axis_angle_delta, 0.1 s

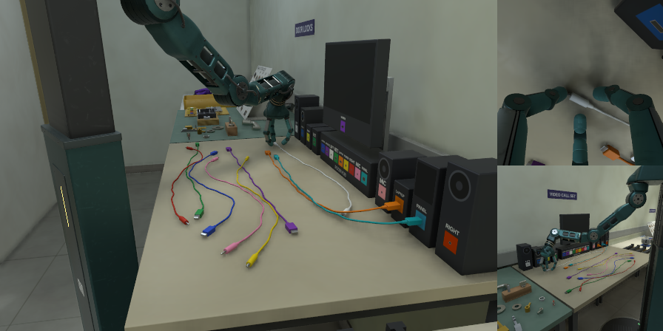R 619 172 870, 1 4 -100, -39 -92 -4, 41, tips 0 -29 153, 25 14 153, -25 14 153. Base. Camera -306 -849 1210, 58 75 -30, 79 -62 -3

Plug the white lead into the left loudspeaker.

position: 0.0 0.0 -0.2; rotation: -0.17 -0.67 0.72 0.1; gripper: 4.0; thumb: 0.0 0.0 0.0; index: -0.1 0.0 0.0; middle: -0.1 0.0 0.0
